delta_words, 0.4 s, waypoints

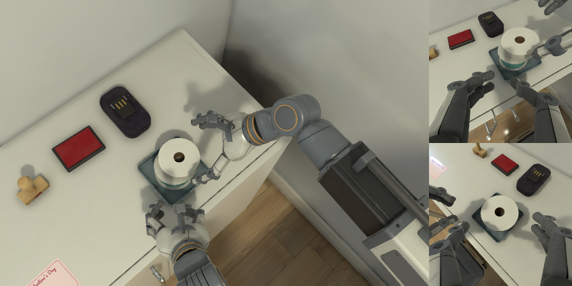R 38 791 315, -61 79 3, 5 0 100, 109, tips 0 -64 146, 12 63 147, -12 63 147. L -18 821 198, -24 70 67, 97 12 22, 26, tips 0 25 146, 12 -18 147, -12 -18 147. Camera 905, 8 92 39, 100 -9 0

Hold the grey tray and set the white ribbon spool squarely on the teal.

R left 3 down 6 tipaway 0 open 1t500500501i500500500m500500500 L right 1 down 6 near 1 tipaway 0 close 17t500487496i500510497m500510497
